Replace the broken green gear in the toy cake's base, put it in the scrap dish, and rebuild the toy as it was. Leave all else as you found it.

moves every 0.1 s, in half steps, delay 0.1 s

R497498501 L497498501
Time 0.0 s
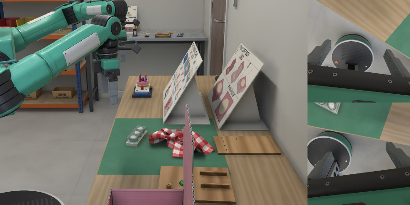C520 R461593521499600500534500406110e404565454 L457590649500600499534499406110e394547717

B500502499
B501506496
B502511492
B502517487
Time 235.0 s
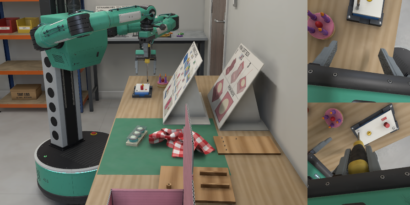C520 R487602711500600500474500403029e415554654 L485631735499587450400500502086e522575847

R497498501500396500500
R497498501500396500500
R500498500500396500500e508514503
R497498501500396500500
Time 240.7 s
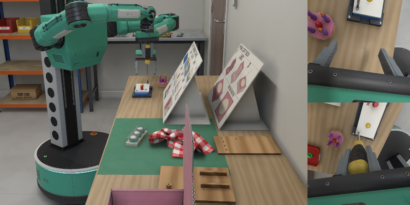C520 R487602711500600500411500455029e412542657 L485631735499587450400500502086e522575847

R498496499500400500500e506524494
R500498500502396501500
R500498500502396501500
R498498499500396500500e508524496
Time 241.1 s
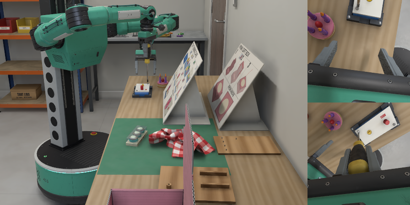C520 R487602711500600501474501403029e413548655 L485631735499587450400500502086e522575847

R498498499500396500500
R497498501500394500500e507520498
R497498501500396500500
R497498501500396500500
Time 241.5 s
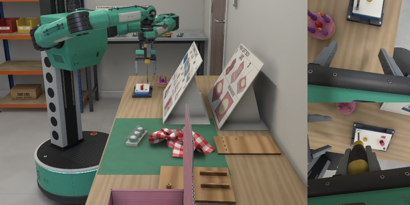C520 R488602711500600500540500409029e414551654 L485631735499587450400500502086e522575847

R497498501500394500500e510520501
R497498501500396500500
R497498501500396500500e506516500
R497500501500394500500
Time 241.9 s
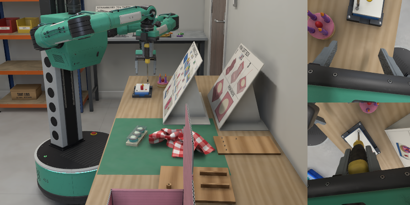C520 R488602711500600500593500463029e415555654 L485631735499587450400500502086e522575847

R497496501500394500500
R496498501500396500500e504516499
R496498501500396500500
R496498501500396500500e503514499
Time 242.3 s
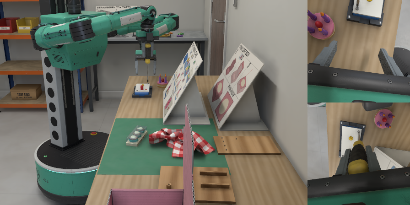C520 R487602711500600500592500539029e416558654 L485631735499587450400500502086e522575847

R496498501500394500500
R496498501500394500500
R496498499500396500500e504510501
R496498499502396501500
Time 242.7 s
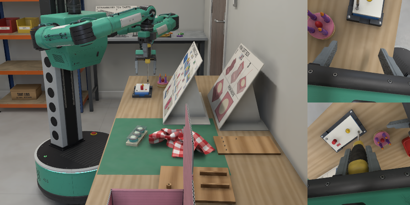C520 R487602712500600500537500593029e417562653 L485631735499587450400500502086e522575847

R496498499502396501500
R496498499500402500500e506514502
R497498501500438500500
R497496501500478500500
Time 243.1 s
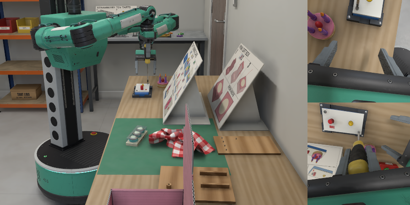C520 R487602711500600500467500594029e417564653 L485631735499587450400500502086e522575847

hold
hold
R496508499
R496518499
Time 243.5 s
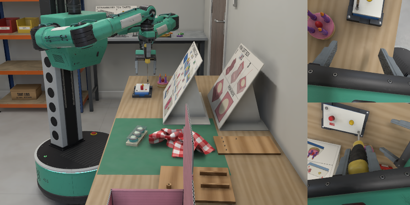C520 R487602711500600500463500593029e418564653 L485631735499587450400500502086e522575847

hold
hold
hold
R498504499500544500500
R498504499500586500500e501492503
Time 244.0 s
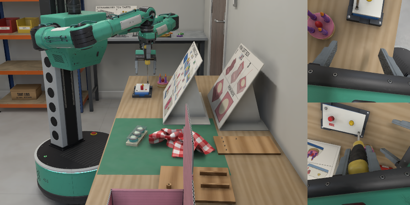C520 R487604711500600500463500593029e417565653 L484631735499587450400500502086e522575847

R498504499500604500500
R498506499500606500500
R498504499500608500500e499488502
R498504499498608499500
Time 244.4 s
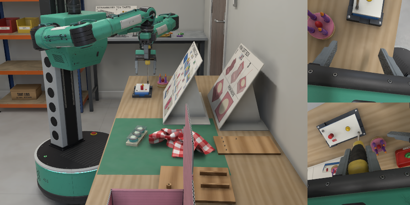C520 R487604712500600500531500595029e417564653 L484631735499587450400500502086e522575847

R498506499498608499500
R498506499498608499500e499492502
R499506497500606500500
R499506497500606500500e497488501
